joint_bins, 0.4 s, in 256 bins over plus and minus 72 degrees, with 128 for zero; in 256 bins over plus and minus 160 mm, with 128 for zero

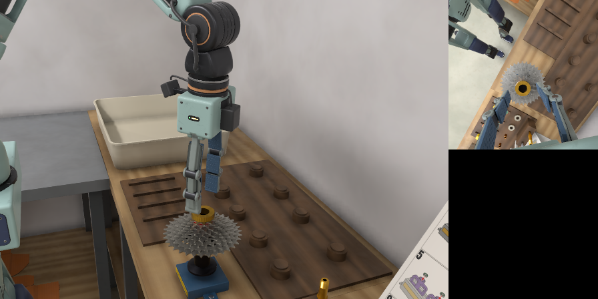R joints -36 32 -69 120 38 57 170, 401 -131 199, -1 4 -100, 71 71 2, 65. Torso joints 435. Base. Camera 171 -753 574, 36 84 -41, 93 -38 3

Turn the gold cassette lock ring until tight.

108 124 102 123 119 145 106 120 129 128 128 128
